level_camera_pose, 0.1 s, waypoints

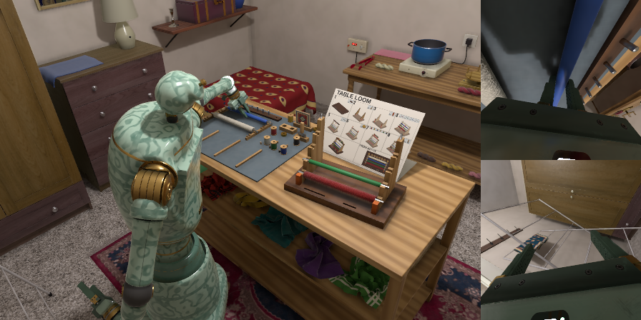R -635 1100 848, -74 -40 54, -8 85 53, 110. L -29 951 1867, 47 88 -1, 65 -34 68, 21. Base. Camera 1767, -4 56 83, 100 7 0
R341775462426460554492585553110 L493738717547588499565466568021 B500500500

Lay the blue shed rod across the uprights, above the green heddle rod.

R341775462426460553492585553110 L493738717547588499565466568000
